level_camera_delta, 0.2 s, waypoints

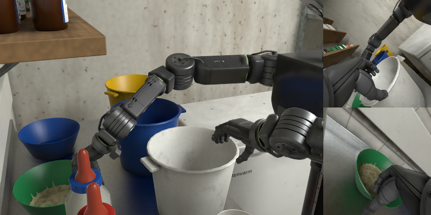R -216 527 728, -5 100 0, -100 -5 -8, 24, tips 13 -7 104, 16 29 90, 4 30 87, -9 33 89, -20 41 88. L 162 366 633, -23 90 37, 40 44 -80, 48, tips 13 -9 104, 18 -70 105, 3 -69 105, -10 -70 102, -23 -72 92. Camera 607, 0 38 92, 100 0 0

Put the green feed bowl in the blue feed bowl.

R509507500500500500501t500500500i500500500m499501500r500500500l500501500 L500500500500500500499t500500500i500499500m500500500r500500500l500499500
